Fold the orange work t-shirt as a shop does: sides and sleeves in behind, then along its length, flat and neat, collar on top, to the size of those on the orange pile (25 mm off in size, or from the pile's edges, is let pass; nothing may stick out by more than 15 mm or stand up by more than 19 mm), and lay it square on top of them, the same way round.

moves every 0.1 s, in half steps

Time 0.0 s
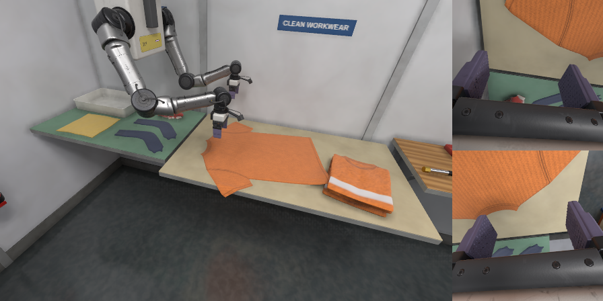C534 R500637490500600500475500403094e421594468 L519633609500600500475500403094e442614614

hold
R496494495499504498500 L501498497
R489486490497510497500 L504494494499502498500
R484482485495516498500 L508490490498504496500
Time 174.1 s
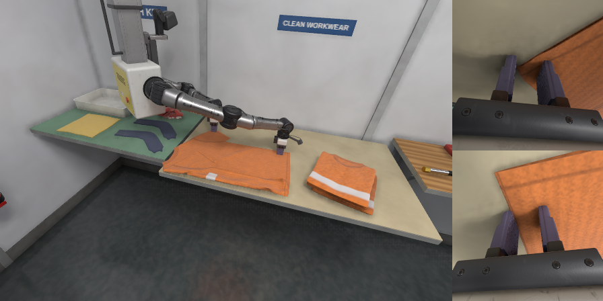C534 R592689527502600500475500403030e512626511 L488689587500600499496499400030e432643647

R500504500 L500504500
hold
hold
R500504500500498500490 L498504501501500502490
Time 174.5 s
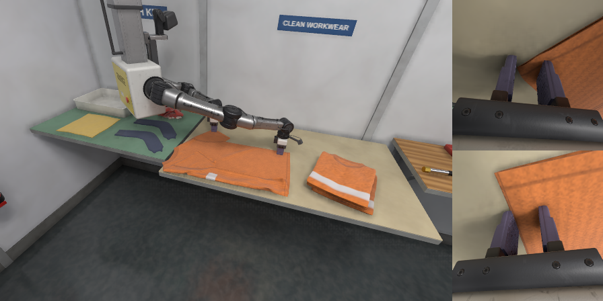C534 R592689527502600499475500403030e512626511 L488689587500600499495499400030e432643647

R500504500500498500490 L498504501501500502490
R498504501499500498490 L498504501502500499490
R498506501499500498490
R498506501500500500490 L498504501500500500490
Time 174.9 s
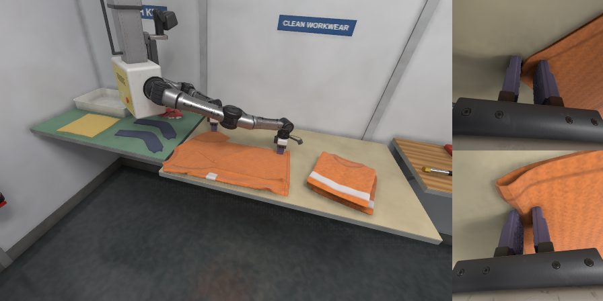C534 R592689527503600499475500403012e512626511 L488689587500600499495499400020e432643647

R496506502500500500492 L499504503501500502490
R496506502500500500495 L497506503501500502490
L496506502502500499493
L497504503502500499495
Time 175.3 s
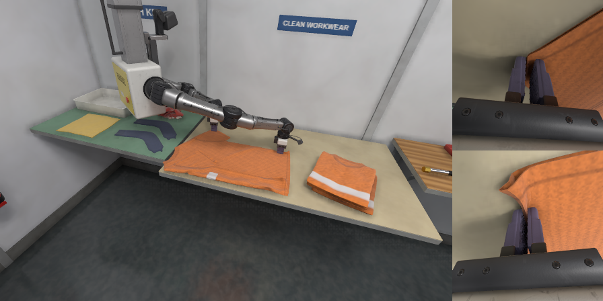C534 R592689527503600499475500403006e512626511 L488689587500600499495499400011e432643647

R496504502 L496504502501500502495
L496506502501500502495
R498506501500500500490
hold
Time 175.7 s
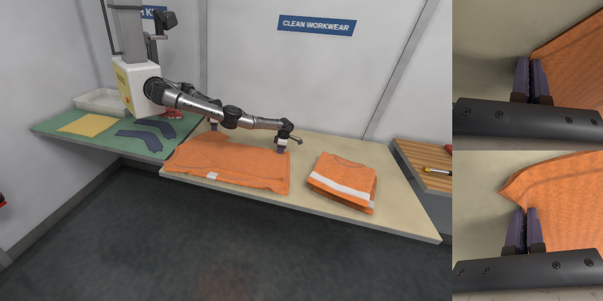C534 R592689527502600499475500403005e512626511 L488689587500600499495499400004e433643647

L497504503
hold
L497506503
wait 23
R497508503
hold
R496506502
hold
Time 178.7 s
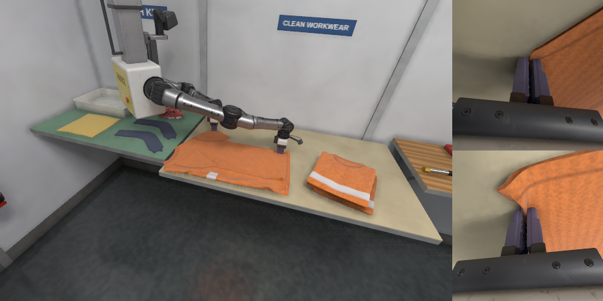C534 R592689527503600499475499403005e512626511 L488689587500600499495499400004e432643647

hold
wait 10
R498508501
hold
hold
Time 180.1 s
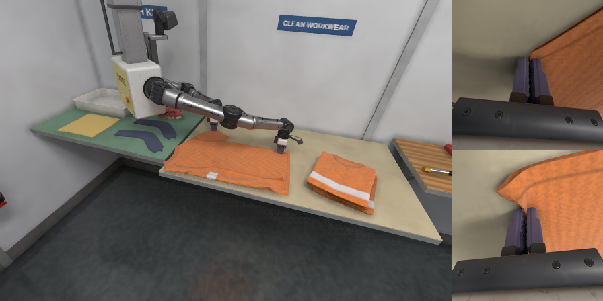C534 R592689527502600499475500403004e512626512 L488689587500600499495499400004e432643647

hold
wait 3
R496498500501498497500 L498494501
R497490497500498496500 L497480497
R497480495499498494500 L497470493502498499500
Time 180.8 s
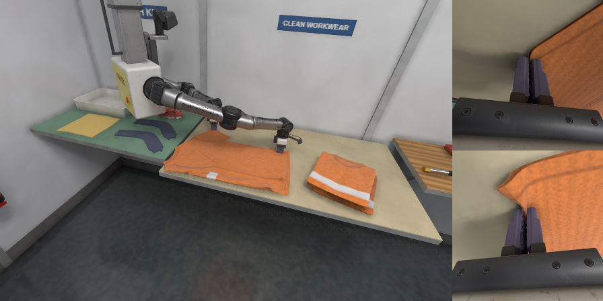C534 R591688527505600499476500403004e512625508 L488686586500600500495500400004e433642647

R499474494499498494500 L498464492
R498472490498498492500 L498462492
R498472490498496490500 L498460490500502500500
R495474489499494487500 L496458486
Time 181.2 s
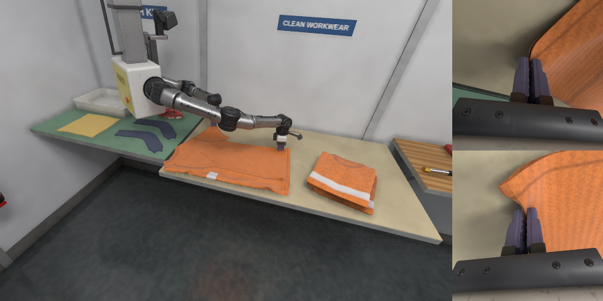C534 R591681525512599498478500402004e510622499 L487677584500600500495500400004e434638647

R496474486498494486500 L495456485500504500500
R496474482497494484500 L495452480500504500500
R497474484497492484500 L494452478500504500500e516458492
R495476480496490482500 L494456477498504501500e518446496
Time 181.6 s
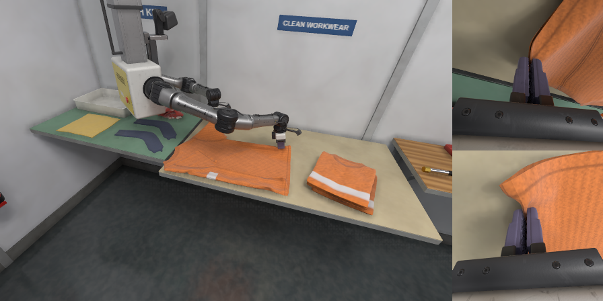C534 R590675521524597496484500401004e507619489 L486667580500600500492500400004e437632645

R494480478498490481500 L495458476498504501500e514458492
R494482477498492481500 L494458472496504502500e512464488
R493482475498492481500 L490458469496504502500e511460491
R494484477499490483500 L493460470494502501500e509466491
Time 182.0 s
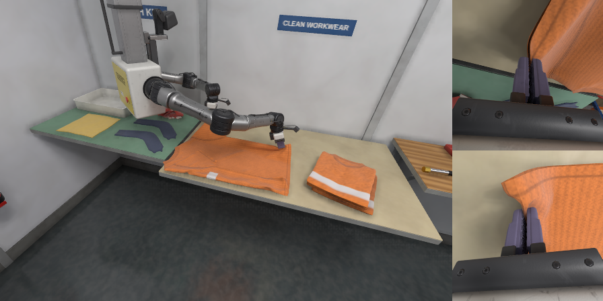C534 R589672517537593496489500401004e501616478 L485659575499600498490498401004e440623643

R494486477499488483500 L492464468491502500500
R494488477499490483500 L491466467487504501500
R493492475499490483500 L491468467486504502500
R493492475499490483500 L491470467484504503500
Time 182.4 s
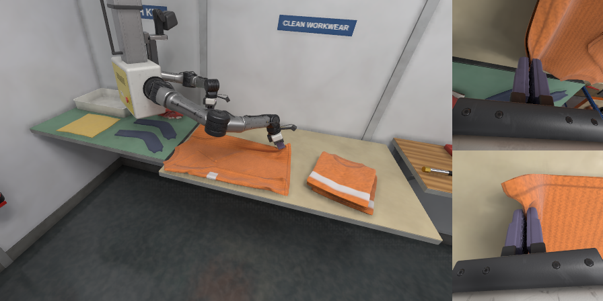C534 R587669511550587499498500400004e496614470 L483650566498599488487488402004e441620641

R494492477501490482500 L491472467484504503500
R496496478501490484500 L492476468486504502500
R497500479500492487500 L493482470486502502500
R495500480499492489500 L493484470484502503500
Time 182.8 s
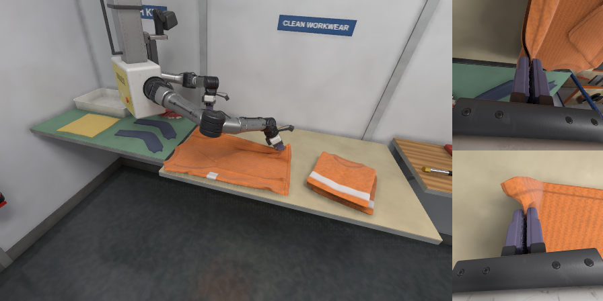C534 R586668506559580503505501400004e491611464 L481646559496597476485476404004e442621638

R494500483499492489500 L492486473484502503500
R495500485499494489500 L494486477486502502500
R496500486502494490500 L494488477487504501500
R496500486501494493500 L494490478489502501500
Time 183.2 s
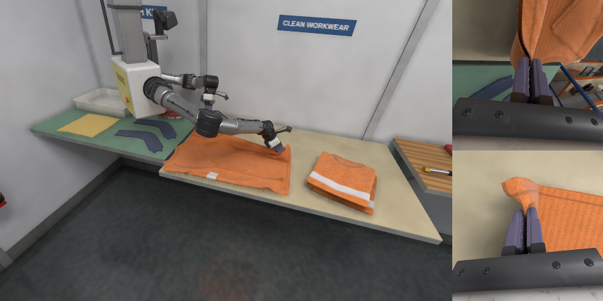C534 R585668502565576507510500400004e488609460 L480643554494594467483466407004e442623636

R497500488501496493500 L496492482490502502500
R499500494500498496500
L499498498
hold
